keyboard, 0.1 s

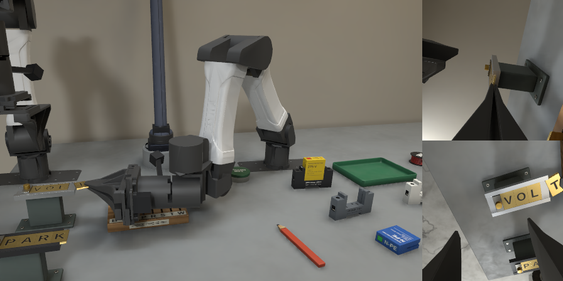R -324 187 536, 2 100 -5, 99 -1 16, 75. L -213 268 562, -99 0 -10, 0 100 -4, 1. Camera 339, 1 31 95, 100 -2 0

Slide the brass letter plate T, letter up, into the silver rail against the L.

L> s1 e1 x1
